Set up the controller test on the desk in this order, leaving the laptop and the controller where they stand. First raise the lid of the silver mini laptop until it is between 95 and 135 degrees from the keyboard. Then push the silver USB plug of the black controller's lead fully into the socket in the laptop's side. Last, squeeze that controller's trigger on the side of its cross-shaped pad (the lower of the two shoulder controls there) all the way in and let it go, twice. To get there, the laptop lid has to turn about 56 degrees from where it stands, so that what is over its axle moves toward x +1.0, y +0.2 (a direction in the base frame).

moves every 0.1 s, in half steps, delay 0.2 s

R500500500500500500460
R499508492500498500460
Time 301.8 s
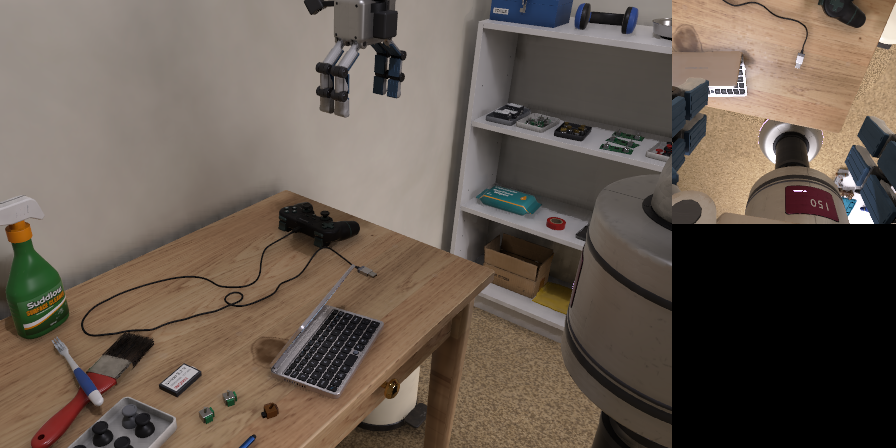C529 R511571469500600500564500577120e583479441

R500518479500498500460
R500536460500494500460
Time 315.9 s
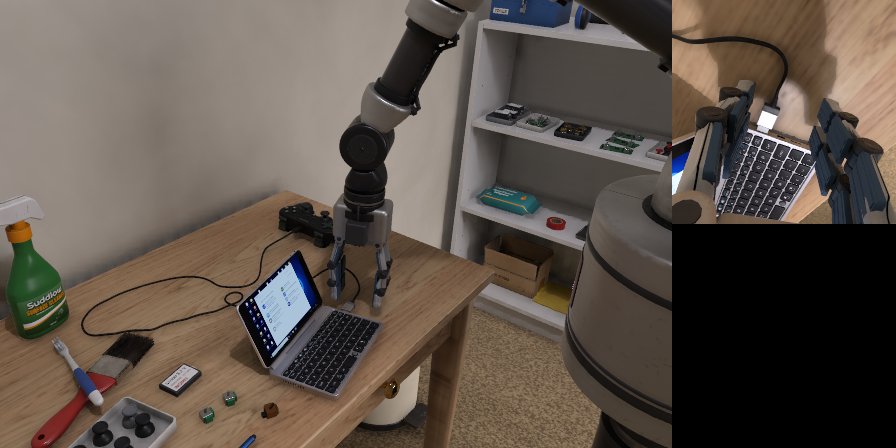C529 R512643450497600499598503483058e554507442

R501498491495434504500
R495500491493434504500
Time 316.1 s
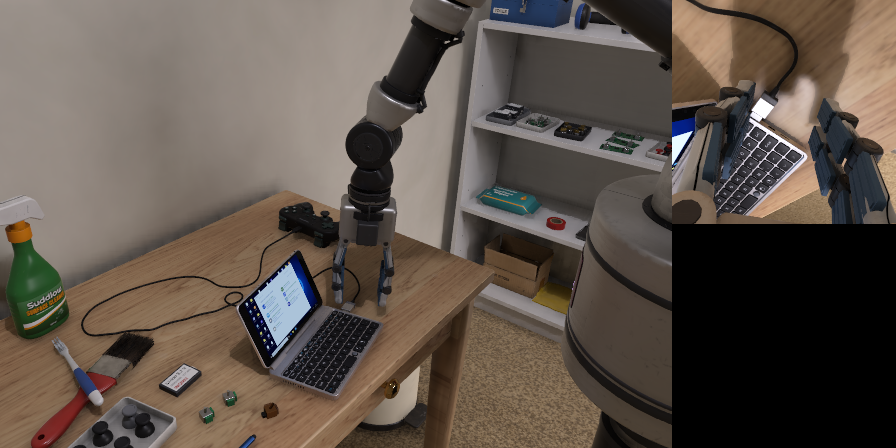C529 R513642449495600496600505508058e555506442

R489502491493434504500
R483502493493434504500
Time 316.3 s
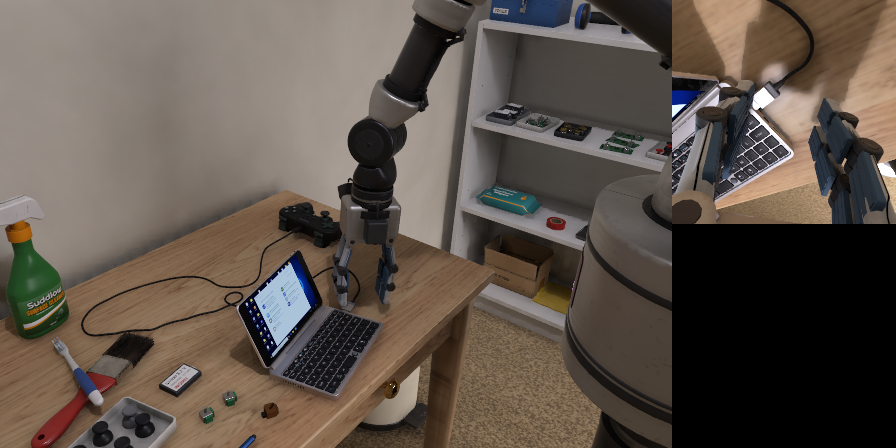C529 R513642448495600493595507532058e555507443

R480502492492432502500
R479504494492434502500
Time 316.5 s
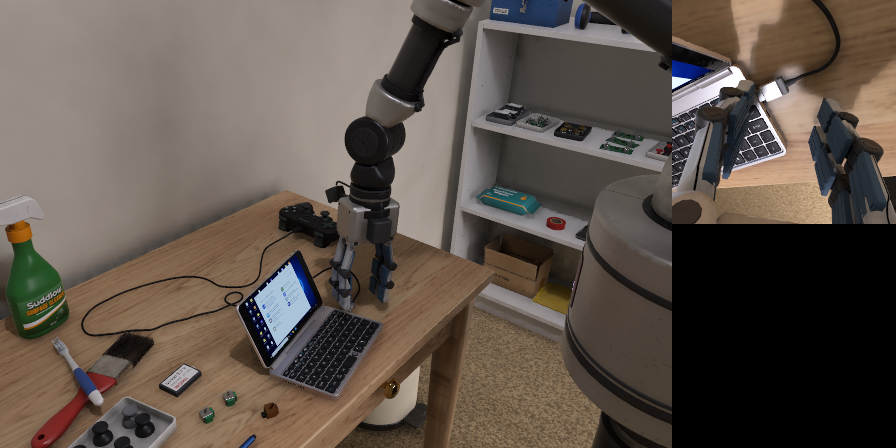C529 R512642447495599490584510553058e554508444

R482508495492442502500
R484510497494452500500
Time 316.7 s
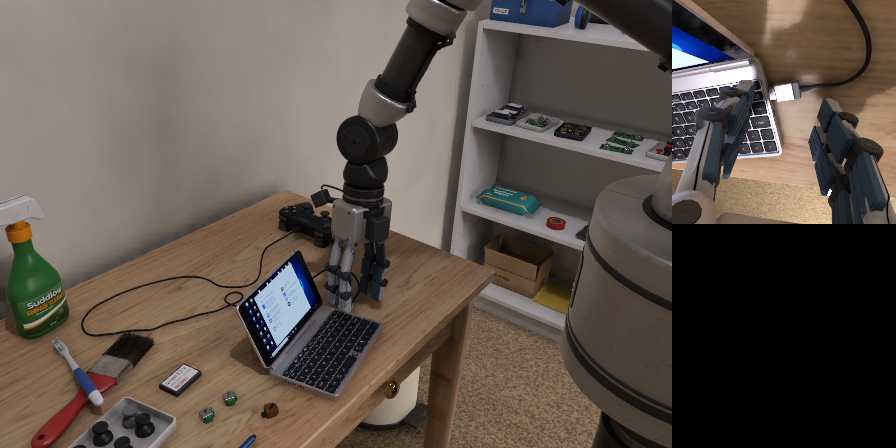C529 R510643447498599486568512572058e553510444

R489516497497472499500
R492520501500490500500
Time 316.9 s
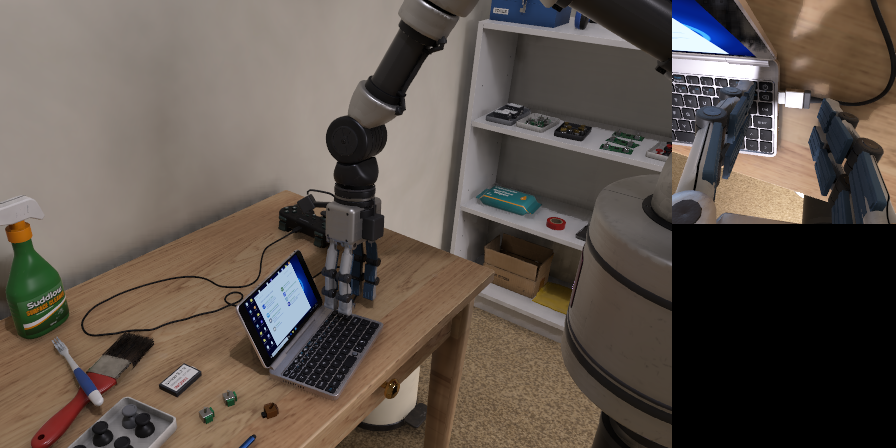C529 R508644446500599483552515584058e552513445

R496520501
R497514503
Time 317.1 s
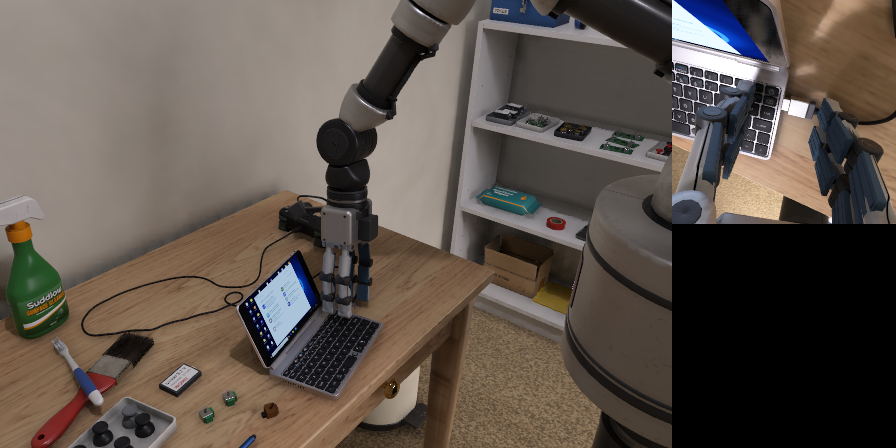C529 R506645446502598482545515588058e550516445

hold
R498508501500500500500
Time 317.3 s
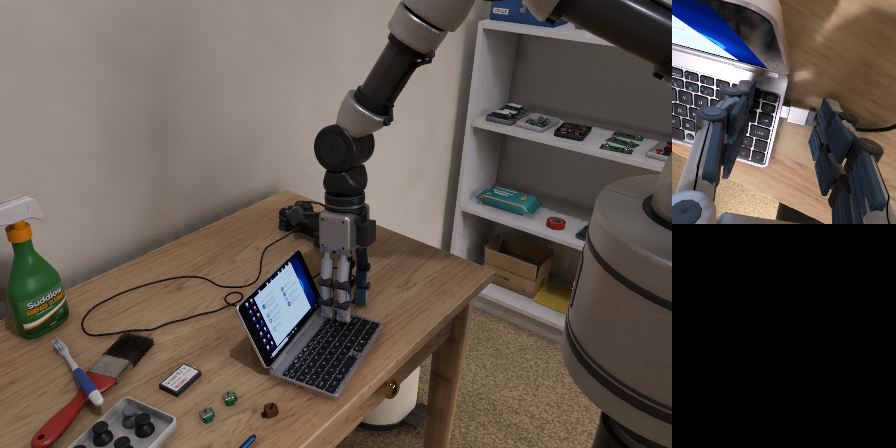C529 R506647446502598482544515588058e550516445

hold
hold
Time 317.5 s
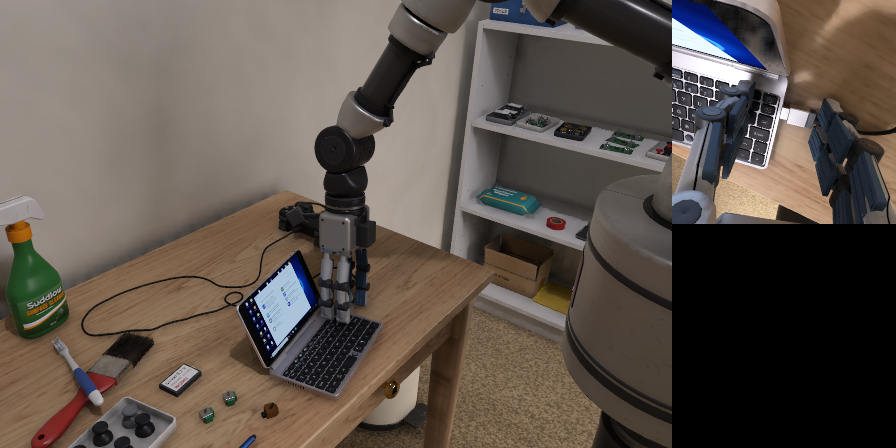C529 R506647446502598482544516588058e550516445

R497508497501502497481
R495508491
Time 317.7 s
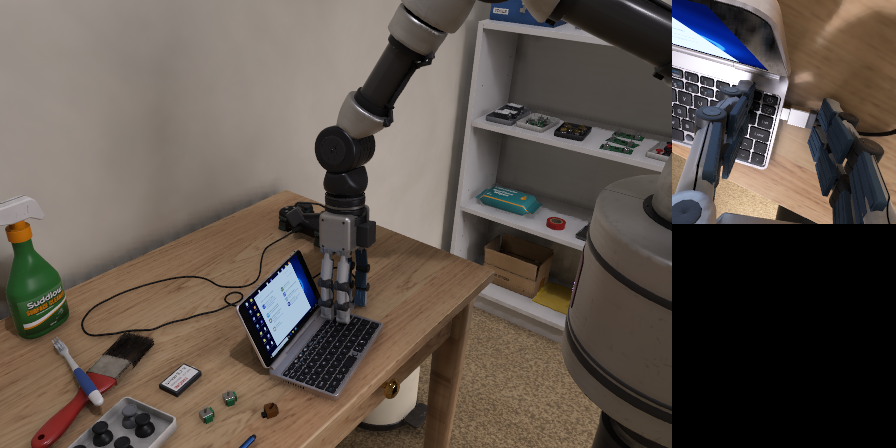C529 R506647446501598482544516588058e550517445

hold
hold
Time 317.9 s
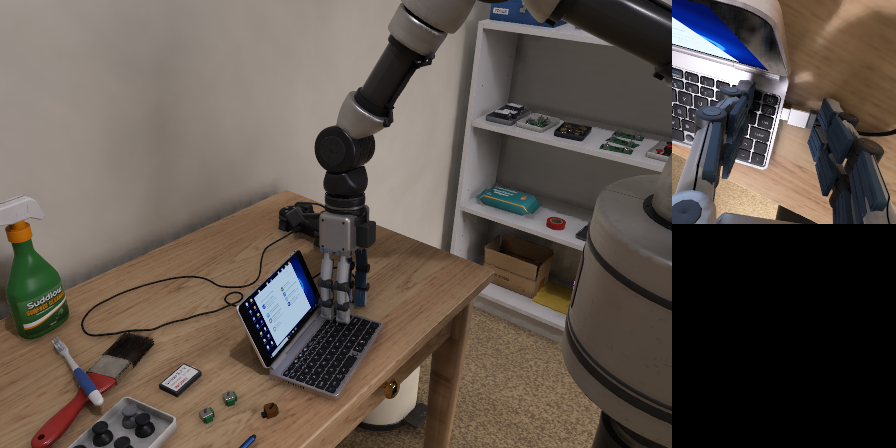C529 R506647446502598482544515588057e550517445

R496510495
hold
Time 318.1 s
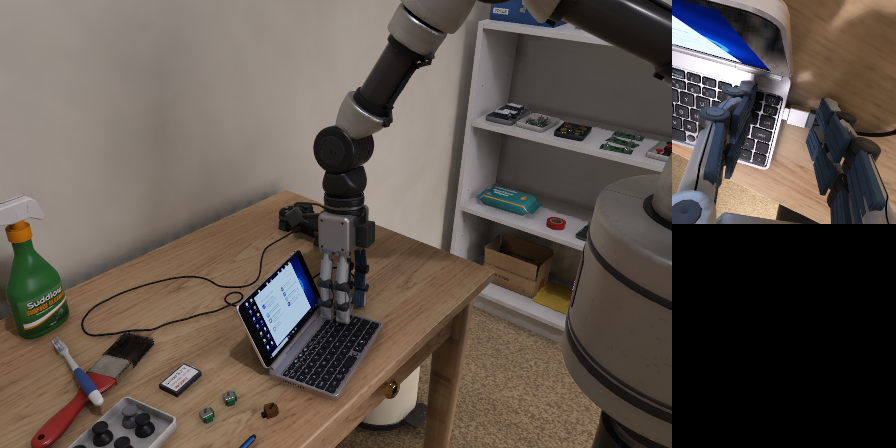C529 R506647445502598482544515589049e550516445

hold
R499502496501502497540
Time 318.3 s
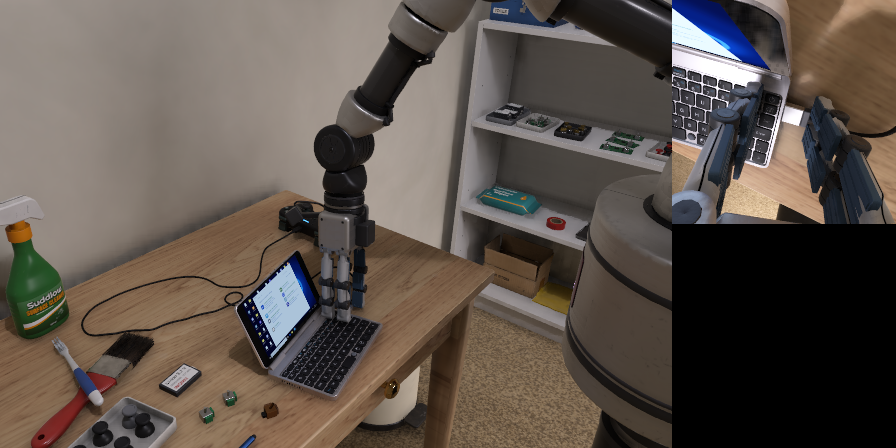C529 R505646446501598482544516589045e550516445

R501490502501502497540
R501472515502502499540
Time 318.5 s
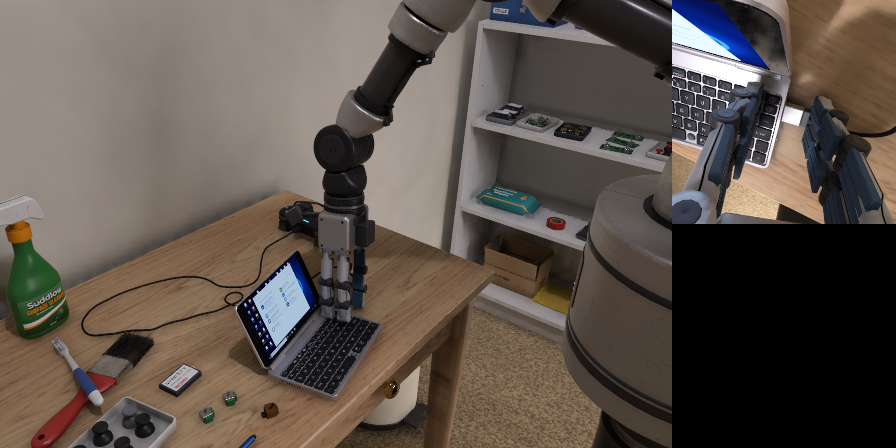C529 R505646446501598482544515589044e550516445

R503456535504504499540
R501456563510508497540
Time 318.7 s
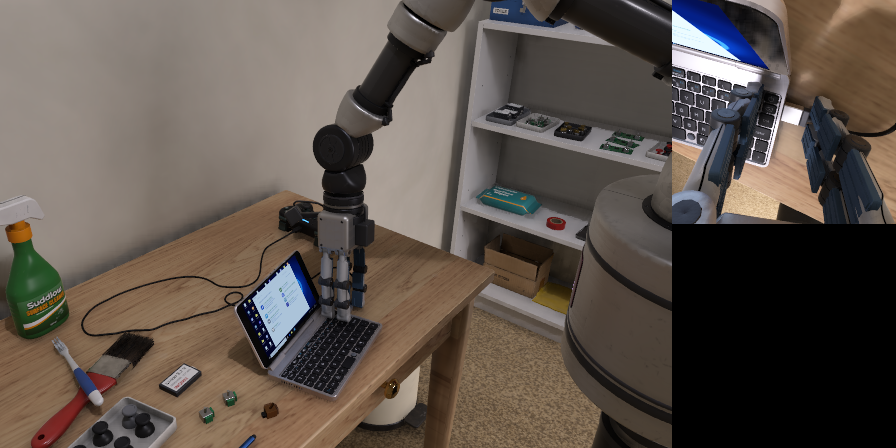C529 R505645446502598483544515588050e551514445

R499466582514510498540
R499472593516510497540
